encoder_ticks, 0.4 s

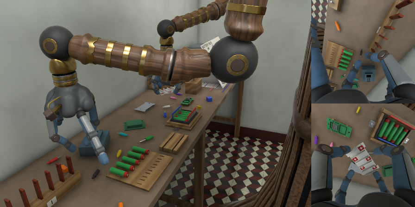R joints 59 49 -116 100 44 -77 -11, 535 -188 125, 1 0 -100, 39 92 0, 109, tips 0 -64 179, 57 0 178, 0 64 179, -57 0 178. L joints 6 3 17 101 0 -103 -133, 522 419 157, 0 0 -100, 34 94 0, 19, tips 0 19 179, 146 0 157, 0 -19 179, -146 0 157. Torso joints 633. Base. Camera 34 820 513, 46 -80 -39, -88 -47 -5
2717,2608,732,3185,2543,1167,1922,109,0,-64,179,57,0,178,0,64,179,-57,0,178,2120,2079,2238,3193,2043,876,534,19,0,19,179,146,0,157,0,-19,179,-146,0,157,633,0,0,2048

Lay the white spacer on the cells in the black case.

2697,2606,631,3263,2497,1168,1876,94,0,-61,179,61,0,179,0,60,178,-60,0,179,2119,2079,2238,3193,2043,876,534,19,0,19,179,145,0,158,0,-20,178,-145,0,158,633,0,0,2048
